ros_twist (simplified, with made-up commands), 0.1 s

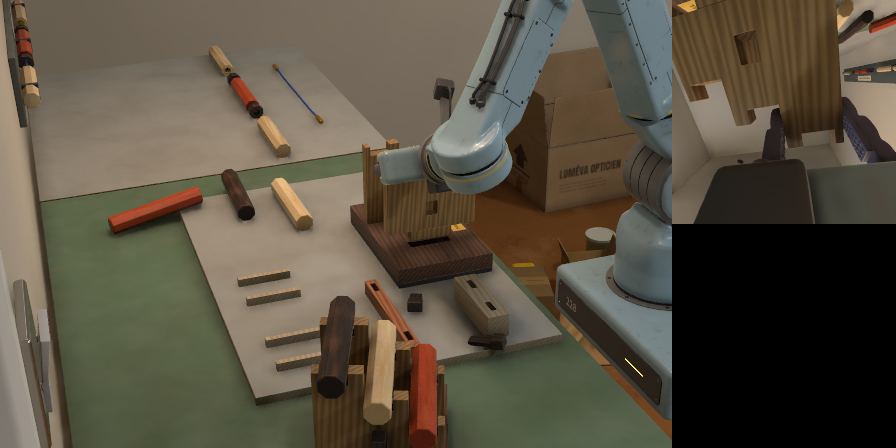R 424 -66 165, 1 -90 -43, 100 1 0, 51. Camera 906 1202 751, -24 -86 -45, -96 29 -4

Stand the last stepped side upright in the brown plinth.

twist: {linear: {x: 0.001, y: -0.001, z: -0.039}, angular: {x: 0.00, y: 0.00, z: 0.00}}
gripper: {position: 0.041}
